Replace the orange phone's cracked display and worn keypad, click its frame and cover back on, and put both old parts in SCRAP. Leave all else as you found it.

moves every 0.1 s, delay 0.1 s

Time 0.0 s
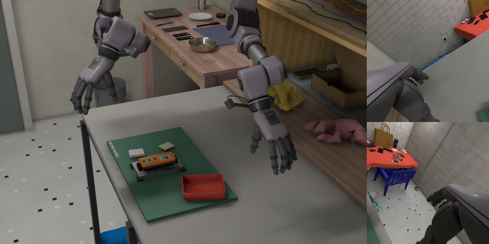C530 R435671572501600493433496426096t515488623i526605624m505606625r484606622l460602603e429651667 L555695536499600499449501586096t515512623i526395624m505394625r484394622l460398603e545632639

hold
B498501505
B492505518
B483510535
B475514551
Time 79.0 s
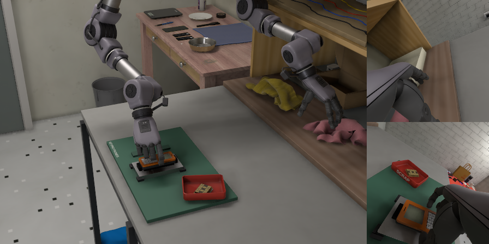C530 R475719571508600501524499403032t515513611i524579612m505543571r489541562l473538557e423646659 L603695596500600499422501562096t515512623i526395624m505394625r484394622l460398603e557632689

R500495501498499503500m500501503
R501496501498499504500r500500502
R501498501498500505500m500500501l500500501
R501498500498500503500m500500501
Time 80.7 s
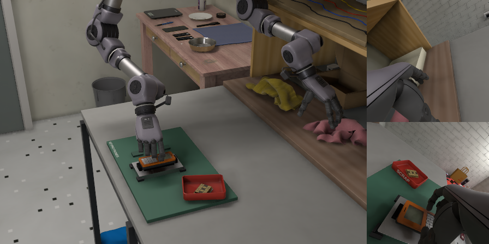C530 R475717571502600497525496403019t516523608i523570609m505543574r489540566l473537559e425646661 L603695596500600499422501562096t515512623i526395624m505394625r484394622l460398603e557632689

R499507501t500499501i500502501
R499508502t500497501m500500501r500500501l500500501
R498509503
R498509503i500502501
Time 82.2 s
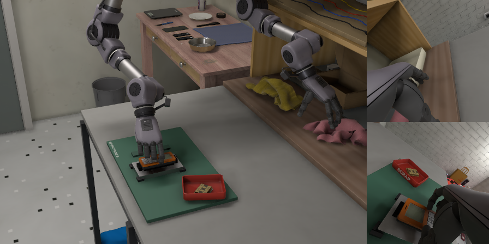C530 R475719571502600496525496403019t516524606i523571608m505544575r489540566l473538560e425647662 L603695595500600498422501562096t515512623i526395624m505394625r484394622l460398603e557632689

Rt499487507i501509504
R496518507t499485507i501511504
Rt499484507i501511504
Rt500484506i501510503
R495519508i500502501
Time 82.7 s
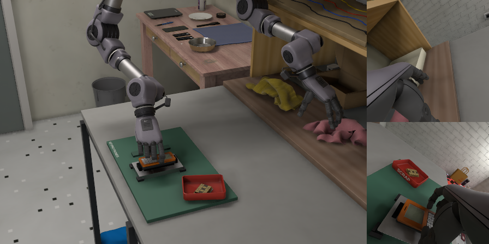C530 R475719571502600496526496403025t515522607i524581612m505544575r489540566l473538560e425647661 L603695595500600498422501562096t515512623i526395624m505394625r484394622l460398603e557632689

R495519508500502501500t500485505i500494498
Rt500484505i500493497
hold
R495520510t500484505
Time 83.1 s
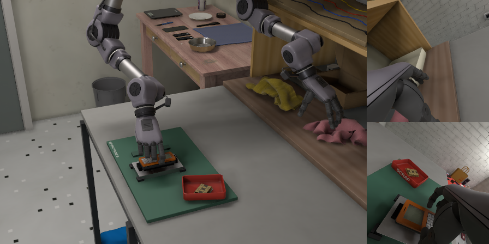C530 R475719570502600497525497403024t516520608i524575609m505544575r489540566l473538560e426647661 L603695595500600498422501562096t515512623i526395624m505394625r484394622l460398603e557632689

Ri500499500
R496517509t500478505i500504503
R497510507t500470508i501507507
R498500505t500469507i500507507
R499489505t501471505
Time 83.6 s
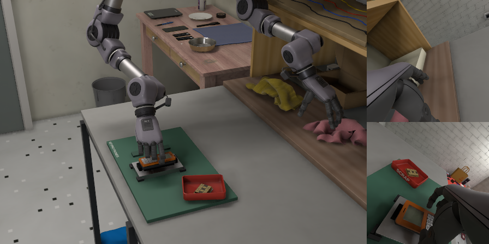C530 R475718570501600498524498403044t515504616i524582616m505544575r489540566l473538560e425647660 L603695595500600498422501562096t515512623i526395624m505394625r484394622l460398603e557632689

R496473501t500494501
R488458493t500513500
R482461494t499516500
R483473497t499511499
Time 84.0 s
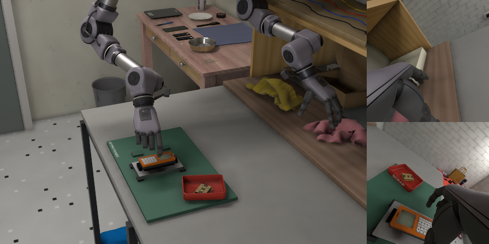C530 R472706570501600496524496403047t516501617i524583617m505544575r489540566l473538560e414640658 L603695595500600498422501562096t515512623i526395624m505394625r484394622l460398603e557632689

R489484498
Rt500502500
hold
R500500500
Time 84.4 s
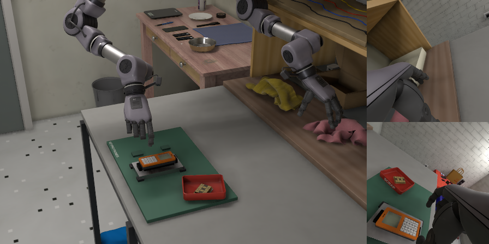C530 R468700569501600497524496403039t515509616i524583617m505544575r489540566l473538560e408636655 L603695596500600499422501562096t515512623i526395624m505394625r484394622l460398603e557632689

hold
R500500500
Rt500504495i500496495
Rt500507492i499493492
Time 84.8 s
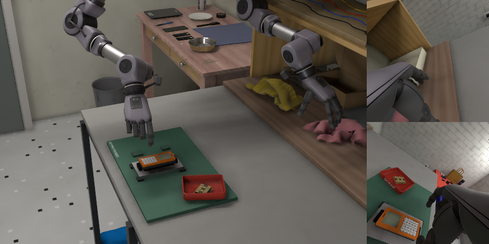C530 R468700569501600497524496403037t515510615i524582616m505544575r489540566l473538560e408636655 L603695596500600499422501562096t515512623i526395624m505394625r484394622l460398603e557632689

Rt500510493i499491494
Rt501510496i500496497
Rt501503499i500497500
Rt500503500i500496500
